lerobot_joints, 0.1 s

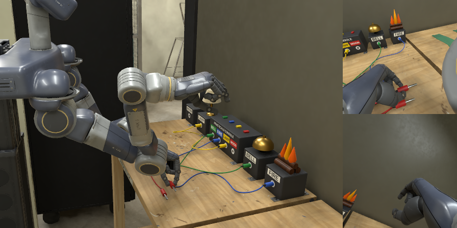R joints -1 62 35 124 11 -106 -30, 499 -318 389, 72 0 -69, 69 0 72, 14, tips 15 26 124, 15 68 125, 7 43 74, -10 40 66, -22 39 59. L joints 7 29 -66 106 0 -81 84, 419 -107 51, 4 -50 -87, -99 -13 3, 1, tips 15 -36 124, 15 -61 126, 7 -43 67, -10 -40 59, -21 -40 53. Torso joints 577. Base. Camera 186 -1174 676, 20 92 -33, 98 -21 2
{"right_j1.pos": -1.2, "right_j2.pos": 62.5, "right_j3.pos": 35.5, "right_j4.pos": 123.9, "right_j5.pos": 11.5, "right_j6.pos": -105.5, "right_j7.pos": -30.4, "right_grip.pos": 15, "right_thumb_x.pos": 15.2, "right_thumb_y.pos": 26.1, "right_thumb_z.pos": 124.3, "right_index_x.pos": 15.2, "right_index_y.pos": 67.8, "right_index_z.pos": 125.1, "right_middle_x.pos": 6.6, "right_middle_y.pos": 43.2, "right_middle_z.pos": 73.6, "right_ring_x.pos": -9.8, "right_ring_y.pos": 40.4, "right_ring_z.pos": 65.9, "right_little_x.pos": -21.6, "right_little_y.pos": 38.7, "right_little_z.pos": 59.3, "left_j1.pos": 6.8, "left_j2.pos": 29.2, "left_j3.pos": -66.2, "left_j4.pos": 106.4, "left_j5.pos": 0.4, "left_j6.pos": -81.4, "left_j7.pos": 83.7, "left_grip.pos": 1, "left_thumb_x.pos": 15.0, "left_thumb_y.pos": -35.9, "left_thumb_z.pos": 124.4, "left_index_x.pos": 15.4, "left_index_y.pos": -60.8, "left_index_z.pos": 126.0, "left_middle_x.pos": 6.6, "left_middle_y.pos": -43.5, "left_middle_z.pos": 67.1, "left_ring_x.pos": -9.6, "left_ring_y.pos": -40.0, "left_ring_z.pos": 59.1, "left_little_x.pos": -21.2, "left_little_y.pos": -39.8, "left_little_z.pos": 53.4, "t1.pos": 576.9, "forward.pos": 0.0, "left.pos": 0.0, "turn_left.pos": 0.0}

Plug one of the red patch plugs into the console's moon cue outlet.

{"right_j1.pos": -1.3, "right_j2.pos": 62.4, "right_j3.pos": 35.5, "right_j4.pos": 123.9, "right_j5.pos": 11.4, "right_j6.pos": -105.5, "right_j7.pos": -30.4, "right_grip.pos": 15, "right_thumb_x.pos": 15.2, "right_thumb_y.pos": 26.2, "right_thumb_z.pos": 124.3, "right_index_x.pos": 15.4, "right_index_y.pos": 68.3, "right_index_z.pos": 125.0, "right_middle_x.pos": 6.5, "right_middle_y.pos": 42.9, "right_middle_z.pos": 73.0, "right_ring_x.pos": -9.9, "right_ring_y.pos": 40.1, "right_ring_z.pos": 65.2, "right_little_x.pos": -21.1, "right_little_y.pos": 39.5, "right_little_z.pos": 58.8, "left_j1.pos": 4.1, "left_j2.pos": 31.3, "left_j3.pos": -63.0, "left_j4.pos": 106.3, "left_j5.pos": -1.7, "left_j6.pos": -86.7, "left_j7.pos": 88.6, "left_grip.pos": 0, "left_thumb_x.pos": 16.3, "left_thumb_y.pos": -45.0, "left_thumb_z.pos": 121.7, "left_index_x.pos": 16.5, "left_index_y.pos": -52.3, "left_index_z.pos": 123.7, "left_middle_x.pos": 6.6, "left_middle_y.pos": -43.4, "left_middle_z.pos": 65.1, "left_ring_x.pos": -9.7, "left_ring_y.pos": -40.6, "left_ring_z.pos": 58.0, "left_little_x.pos": -21.2, "left_little_y.pos": -40.8, "left_little_z.pos": 52.3, "t1.pos": 576.9, "forward.pos": 0.2, "left.pos": 0.0, "turn_left.pos": 0.0}
